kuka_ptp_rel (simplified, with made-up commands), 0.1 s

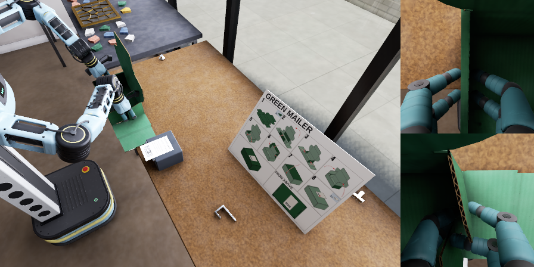R joints 64 38 -81 99 61 -81 153, 490 -131 801, 17 1 -99, -2 -100 -2, 0, tips 18 -5 130, 19 7 129, -19 -16 106, -19 -32 132. L joints 94 37 -113 109 -110 65 -13, 478 120 832, 27 0 -96, -2 -100 0, 12, tips 19 12 129, 19 -16 129, -19 -16 129, -19 13 127. Torso joints 656. Base. Camera 398 -933 1629, 31 53 -79, 86 -51 -1

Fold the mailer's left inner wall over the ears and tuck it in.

L: PTP_REL {A1 -0.01, A2 -0.02, A3 0.00, A4 -0.05, A5 0.01, A6 -0.01, A7 -0.03}
L: GRIP(61.8)
L: SET_thumb({thumb_x 0.0, thumb_y 11.3, thumb_z 0.3})
L: SET_index({index_x 0.0, index_y -12.7, index_z 0.5})
L: SET_middle({middle_x 0.0, middle_y -13.2, middle_z 0.7})
L: SET_ring({ring_x 0.0, ring_y 10.9, ring_z 0.7})
